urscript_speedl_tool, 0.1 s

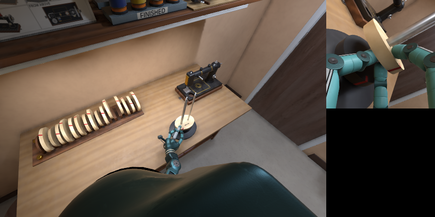R 105 771 394, 46 -4 89, 78 -47 -42, 16, tips 0 -13 150, 22 13 153, -9 5 150. Base. Head -36 54. Camera 851, 0 81 59, 100 0 0

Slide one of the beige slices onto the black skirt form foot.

speedl(in_tool([-0.026, -0.015, 0.000, 0.11, -0.18, -0.02]), a=5)
rq_move(186)
set_thumb([0.000, -0.028, 0.002])
set_index([0.000, 0.000, 0.000])
set_middle([-0.026, 0.011, 0.004])
set_base([0.000, 0.000, 0.00])
set_head([0.00, 0.00])
